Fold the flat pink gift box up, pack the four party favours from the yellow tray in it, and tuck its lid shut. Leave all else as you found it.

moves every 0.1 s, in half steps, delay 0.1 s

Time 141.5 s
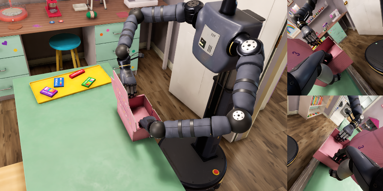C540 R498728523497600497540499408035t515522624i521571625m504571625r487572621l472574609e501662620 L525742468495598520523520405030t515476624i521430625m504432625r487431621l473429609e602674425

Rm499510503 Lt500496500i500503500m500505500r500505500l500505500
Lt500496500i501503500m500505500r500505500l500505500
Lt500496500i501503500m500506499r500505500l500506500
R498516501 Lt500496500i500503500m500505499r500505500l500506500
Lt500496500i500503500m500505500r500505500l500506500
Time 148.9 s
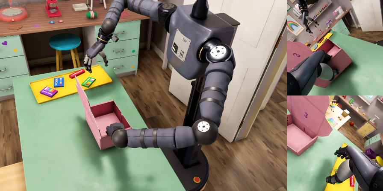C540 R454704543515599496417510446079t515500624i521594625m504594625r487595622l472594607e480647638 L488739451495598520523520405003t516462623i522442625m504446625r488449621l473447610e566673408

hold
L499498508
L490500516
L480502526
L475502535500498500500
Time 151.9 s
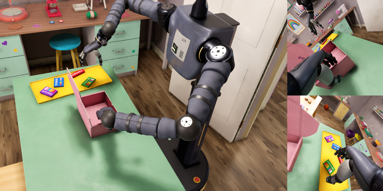C540 R443709559506600496400506498079t515500624i521593625m504594625r487594621l472594607e483649641 L475733472495598520525520405043t515483624i521425625m505425625r487425622l473423609e552674414

R478512533504534505500 L506440495500490497500t501491500i500503500m500502500e513462478
R477512534505534503500 L509450489500482494500t500497500m500503500
R478510533505534503500e491500489 L511460485500474494500t501491498i500505499
R481508530504530505500e493498492 L511464482500468494500t500502500i500501500
R486506523503522503500 L511468479499466493500
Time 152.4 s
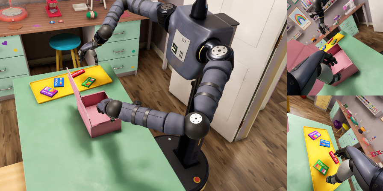C540 R437712569502600499405502530079t515500624i521593625m504594625r487594621l472594607e482650639 L477718469495598518541519411032t516475624i521429625m504427625r487427622l472425609e557665408

R492506515503514503500 L511468479498466491500
R497502508501508502500 L513468481499466493500i500499500
L513470481499466493500
L511470479501466492500
L511468479501464492500
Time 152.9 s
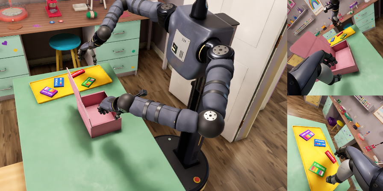C540 R435713572500600500408500539079t515500624i521593625m504594625r487594621l472594607e481651639 L480710464497599516568514428036t515479624i521427625m504427625r487427622l472425609e566657403

R500500500 L513468481499464493500
L510468481498466491500e523466490
L510468481499466490500e516468494
L510468481501466492500e517474495
L511470479499466493500
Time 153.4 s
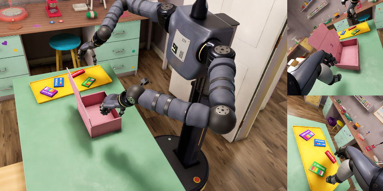C540 R435713572500600500408500539079t515500624i521593625m504594625r487594621l472594607e481651639 L483701458499599515588508454036t515479624i521427625m504427625r487427622l472425609e573649400

L513468481499466493500
L513470481498466491500
L510472484499470493500
L507478486500478494500
L505486490499486496500
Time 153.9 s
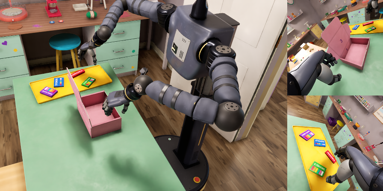C540 R435713572500600500408500539079t515500624i521593625m504594625r487594621l472594607e481651639 L486694453501599514598502482036t515479624i521427625m504427625r487427622l472425609e578644399

L502494496499492498500
hold
hold
hold
R500504500 L500504500
R500518500e500516500 L500518500e500514500
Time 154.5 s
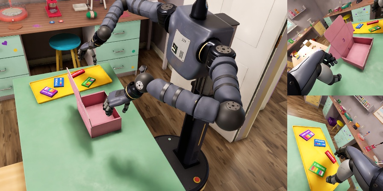C540 R435713572500600500408500539079t515500624i521593625m504594625r487594621l472594607e481651639 L487692453501599514599500487036t515479624i521427625m504427625r487427622l472425609e578643399

R500534500e499532498 L500534500e500530500
R500548500e500544500 L500546500e500544500
R500550500e499544498 L500550500e500546500
R500548500e499544498 L500548500e500544500
R500538500e500544500 L500538500e500542500
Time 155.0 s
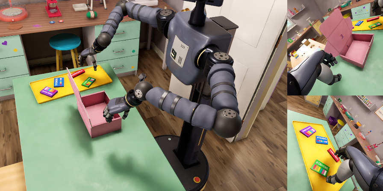C540 R435724572500600500408500539079t515500624i521593625m504594625r487594621l472594607e481659638 L487704453502599514599500487036t515479624i521427625m504427625r487427622l472425609e578651399

R500522500e501532502 L500522500e500532500
L501506502
hold
hold
L502502499
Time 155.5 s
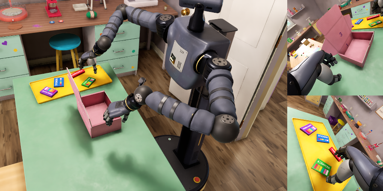C540 R435728572500600500408500539079t515500624i521593625m504594625r487594621l472594607e481665639 L487707453501599514599500487036t515479624i521427625m504427625r487427622l472425609e578658399

hold
hold
hold
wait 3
R501522492t500501500r500496500l500498501
R501544483t500506500i500497500m500498500
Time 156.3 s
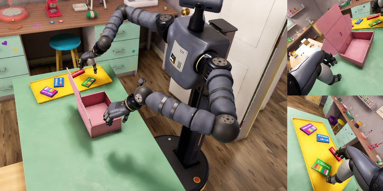C540 R435728571500600500408500539079t515500624i521593625m504594625r487594621l472594607e481665639 L487707452501599514599500487036t515479624i521427625m504427625r487427622l472425609e578658399

R500556482t500503500m500496500
R500552482500502500500t500503500m500498500
R501540489t500507500i500495500m500497500
R500528497t500502500i500499500m500499500
R500524500t500499500
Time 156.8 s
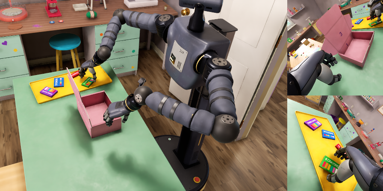C540 R435741567500600500408500539068t515506624i521588625m504590625r487590621l472592608e478671633 L487707452501599514599500487036t515479624i521427625m504427625r487427622l472425609e578658399

R501526502t500497500
R501522502
R500516500
hold
R500504500
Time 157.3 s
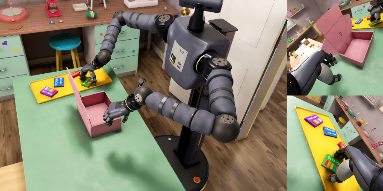C540 R435746568500600500408500539070t515504624i521589625m504590625r487590621l472592608e477673632 L487707452501599514599500487036t515479624i521427625m504427625r487427622l472425609e578658399

R500500500
Rt500505500i500495500m500495500r500495500l500495501
hold
Ri500495500m500495500r500495500l500494500
Rt500504500i500495500m500495500r500495500l500495500
Rt500504500i500495500m500495500r500495500l500495500
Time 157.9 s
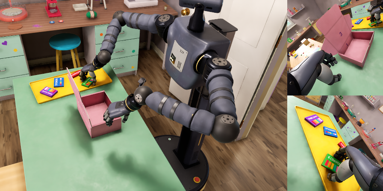C540 R435746568500600500408500539061t515509624i521585625m504586625r487585621l473586609e477673632 L487707452501599514599500487036t515479624i521427625m504427625r487427622l472425609e578658399

Rt500504500i500495500m500495500r500495500l500495500
Rt500504500i500495500m500495500r500495500l500495500
Rt500504500i500495500m500495500r500495500l500495500
Rt500504500i500495500m500495500r500495500l500495500
Rt500504500i500495500m500495500r500495500l500495500
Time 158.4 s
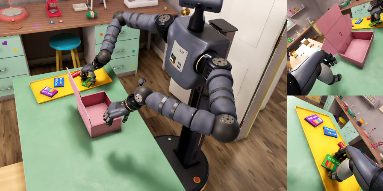C540 R435746568500600500408500539048t515514624i521578625m504578625r487578622l473578609e477673632 L487707452501599514599500487036t515479624i521427625m504427625r487427622l472425609e578658399

Rt500499500i500498500m500495500r500495500l500495500
Rt500504500m500501500r500499500l500498500
Rt500509499i500497500m500501500
Rt500515498i500495499m500500499r500499500
Rt500513498m500497499
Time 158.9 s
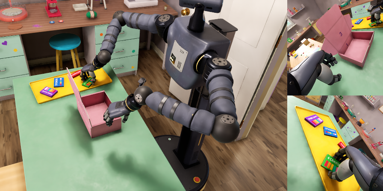C540 R435746567500600500408500539045t516515625i521575626m504576625r487575622l473573609e477673632 L487707452501599514599500487036t515479624i521427625m504427625r487427622l472425609e578658399

Rt500513498i500492499m500495499l500498500
hold
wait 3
R500496500
R500488500
R500474500
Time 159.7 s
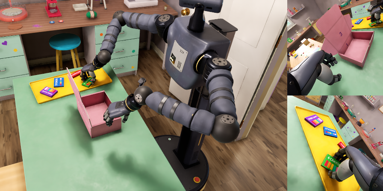C540 R435746568500600500408500539044t516516624i521575626m504575625r487575622l473571609e477673632 L487707452501599514599500487036t515479624i521427625m504427625r487427622l472425609e578658399

R500460500
R502452499500498500500e501478507
R503452495500492500500e502478509
R505460490500484500500e504482507
R508470485500476500500
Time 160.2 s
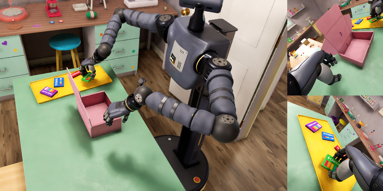C540 R435735567500600500407500536044t516516624i521575626m504575625r487575622l473571609e478669634 L487707452501599514599500487036t515479624i521427625m504427625r487427622l472425609e578658399

R513476481500470500500
R514480477500466500500
R514482477500466500500
R511482477500466500500
R513480475500464500500t499513498r501497499
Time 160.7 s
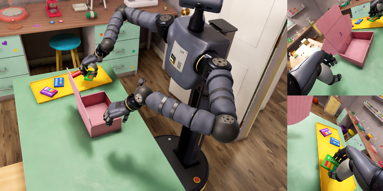C540 R439729561500600500400500507044t516516624i521575626m504575625r487575622l473571609e480666637 L487707452501599514599500487036t515479624i521427625m504427625r487427622l472425609e578658399

R514480477500464500500
R513482475500466500500
R513482473499466498500
R513482460499468498500
R511480443498470501500e478492474
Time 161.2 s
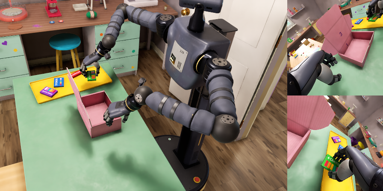C540 R442724554500600500403500475044t515516624i521575626m504575625r488575622l473571609e482665639 L487707453501599514599500487036t515479624i521427625m504427625r487427622l472425609e578658399

R511480424498474501500
R511480413500478500500
R517486408500482500500
R524492409500488500500
R531498411e457506418
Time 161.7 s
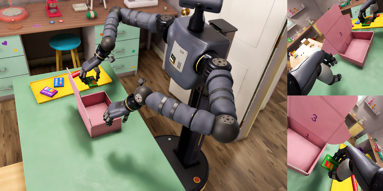C540 R446720532500600500411500455044t515516624i521575626m504575625r488575622l473571609e472664627 L487707452501599514599500487036t515479624i521427625m504427625r487427622l472425609e578658399

R537502412e461504410
R537504412
R537504412
R537504415m500497500r500498500
R537504417
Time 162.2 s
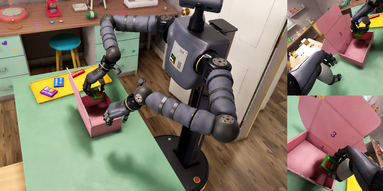C540 R455720508500600500411500454044t515516624i521575626m504575625r488575622l473571609e462667602 L487707452501599513599500487036t515479624i521427625m504427625r487427622l472425609e578658399

R530502431e492504422
R522502452e497498445
R513500473
hold
hold
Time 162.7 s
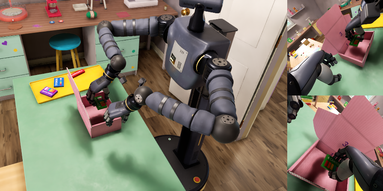C540 R461721494500600500411500454044t515516624i521575626m504575626r488575622l473571609e460668584 L487707452501599514599500487036t515479624i521427625m504427625r487427622l472425609e578658399

hold
hold
R500516500
R499536498
R500558500
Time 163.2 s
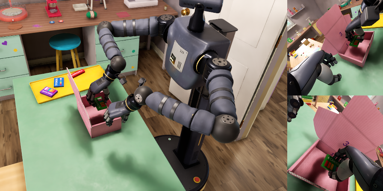C540 R461723495500600500411500454044t515516624i521575626m504575626r488575622l473571609e460669584 L487707452501599514599500487036t515479624i521427625m504427625r487427622l472425609e578658399

R497570500
R497576500e507536499
R500572500e507532499
R500556500
R500538500
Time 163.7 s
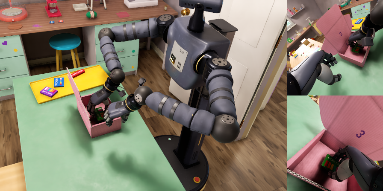C540 R461742494500600500411500454044t515516624i521575626m504575626r488575622l473571609e462678583 L487707452501599514599500487036t515479624i521427625m504427625r487427622l472425609e578658399

R500524500500498500500
R500514500t500509499i499495499r500498499
Rt500503500i500498500m500499500r500499500
Rt500499500i500501500m500501500r500501500l500501500
Rt500498500i500502500m500503500r500503500l500503500
Rt500497500i500504500m500504500r500504500l500504500
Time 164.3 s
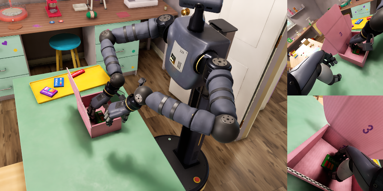C540 R461747494500600500412500453046t515515625i521575626m504575626r488575622l473571609e463682583 L487707452501599514599500487036t515479624i521427625m504427625r487427622l472425609e578658399

Rt500496500i500504500m500505500r500505500l500505500
R500500500t500494500i500508500m500508500r500508500l500514500
Rt500496500m500506500
Rt500498500
hold
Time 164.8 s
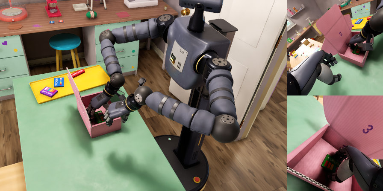C540 R461747494500600500412500453060t515509625i521584626m504584626r488584622l473585609e463682583 L487707452501599514599500487036t515479624i521427625m504427625r487427622l472425609e578658399

hold
R500498500
R500496500
R500494500
R501492502
R501482502
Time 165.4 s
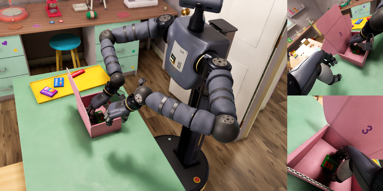C540 R461746494500600500412500453061t515508625i521585626m504585626r488585622l473587609e463682583 L487707452501599514599500487036t515479624i521427625m504427625r487427622l472425609e578658399

R501470502
R501450502e493472501
R501432502e490460504
R501422504e490454506
R499422511
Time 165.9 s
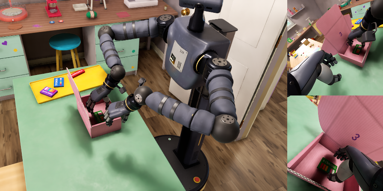C540 R461733495500600500412500453061t515508625i521585626m504585626r488585622l473587609e461676584 L487707452501599514599500487036t515479624i521427625m504427625r487427622l472425609e578658399

R491436529
R484456549
R473474569
R466486583
R463490588e519482598
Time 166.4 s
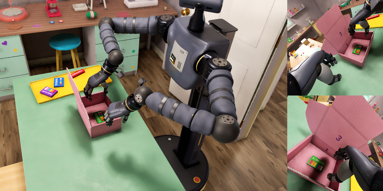C540 R457720507500600500411500453061t515508625i521585626m504585626r488585622l473587609e461668595 L487707452501599514599500487036t515479624i521427625m504427625r487427622l472425609e578658399

R464492590e526480597
R465492587
R465494587t500496500i500504500m500504500r500504500l500502500
R459496584500502500500t500489500i500511500m500511500r500511500l500508498
R451500580500504500500
